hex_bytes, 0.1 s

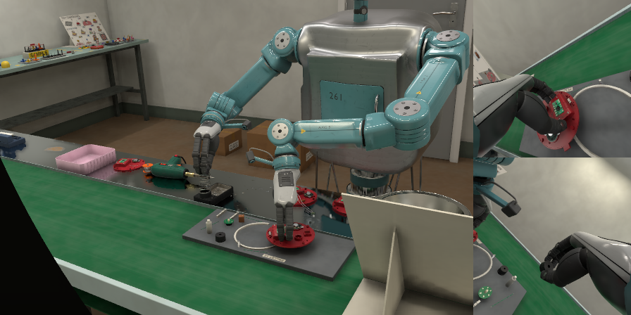R -112 463 1136, -16 85 -51, -26 -53 -80, 15, tips 16 30 124, 24 62 126, 7 59 125. L 77 569 1001, 1 100 0, 0 0 100, 48, tips 15 -16 124, 24 -78 125, 7 -79 125. Base. Camera 624, -2 36 93, 100 6 0

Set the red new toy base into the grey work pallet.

7DF80C7C47878017E8FE78008008008008008008008008008D386E7F07FB805968A7D800800800800800800800800800800800800
